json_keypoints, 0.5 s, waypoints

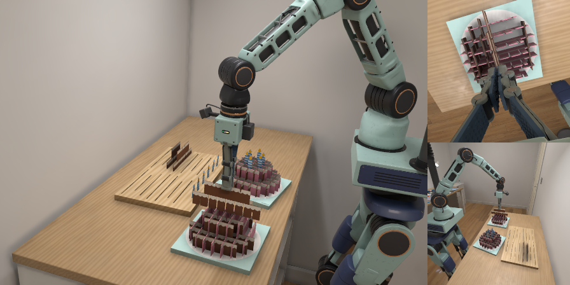R 414 351 179, 0 0 -100, -8 -100 0, 1. Base. Camera 212 1281 669, 24 -90 -37, -96 -28 6
{"arm": {"points": [413.9, 351.3, 298.7, 414.6, 361.6, 178.7, 412.9, 340.3, 178.8]}, "base": [0.0, 0.0, 0.000]}

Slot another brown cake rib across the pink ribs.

{"arm": {"points": [413.8, 351.5, 285.7, 414.6, 361.2, 165.7, 412.9, 341.2, 165.7]}, "base": [0.0, 0.1, 0.000]}
